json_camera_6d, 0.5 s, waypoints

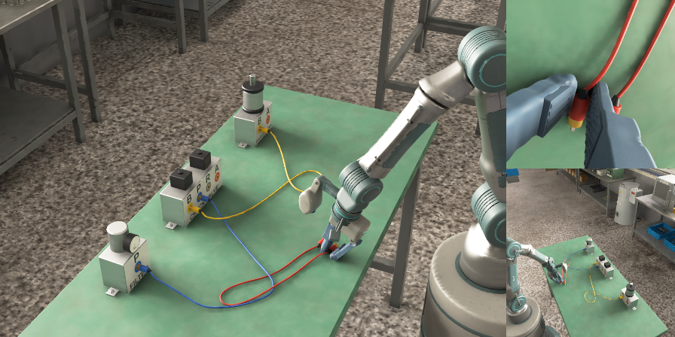R 184 197 1758, -22 67 71, -74 -59 33, 15. Base. Camera 1180, -1 -82 -57
{"arm": {"position": [0.184, 0.197, 1.758], "rotation": [-0.639, 0.449, -0.624, -0.737, -0.590, 0.331], "gripper": 0.015}, "base": [0.000, 0.000, 0.000]}

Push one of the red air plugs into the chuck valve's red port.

{"arm": {"position": [0.184, 0.198, 1.759], "rotation": [-0.636, 0.453, -0.625, -0.741, -0.586, 0.329], "gripper": 0.000}, "base": [-0.001, 0.000, 0.000]}
